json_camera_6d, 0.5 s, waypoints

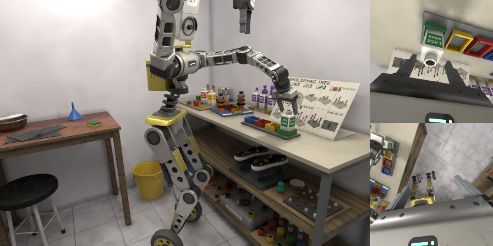R 225 -347 875, 4 95 30, -37 29 -88, 110. L 526 -63 1190, 39 80 45, -47 -24 85, 72. Base. Camera 1231, -4 -95 -30
{"right": {"position": [0.225, -0.347, 0.875], "rotation": [0.928, 0.071, -0.365, -0.369, 0.290, -0.883], "gripper": 0.110}, "left": {"position": [0.526, -0.063, 1.190], "rotation": [-0.789, 0.546, -0.282, -0.472, -0.244, 0.847], "gripper": 0.072}, "base": [0.000, 0.000, 0.000]}

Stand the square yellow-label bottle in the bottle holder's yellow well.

{"right": {"position": [0.225, -0.347, 0.875], "rotation": [0.928, 0.070, -0.365, -0.369, 0.290, -0.883], "gripper": 0.110}, "left": {"position": [0.491, -0.127, 1.252], "rotation": [-0.789, 0.504, -0.352, -0.516, -0.234, 0.824], "gripper": 0.072}, "base": [0.000, 0.000, 0.000]}
